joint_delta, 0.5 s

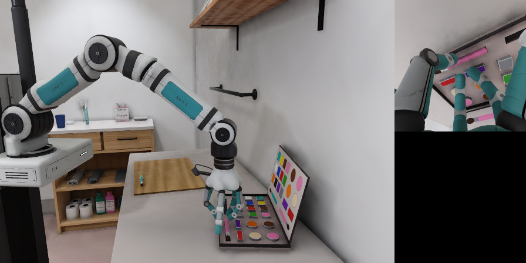R joints 5 49 79 0 51 -17, 695 -48 56, 0 0 -100, 98 21 0, 23, tips 0 -20 147, 113 -37 129, 12 16 146, -11 16 146, -113 -37 129. Torso joints 663. Base. Camera 717 -851 474, -12 97 -20, 99 12 -2

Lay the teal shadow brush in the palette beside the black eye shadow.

R463436617499447314501t500500501i500500500m500500500r500500500l500500500 B500500500
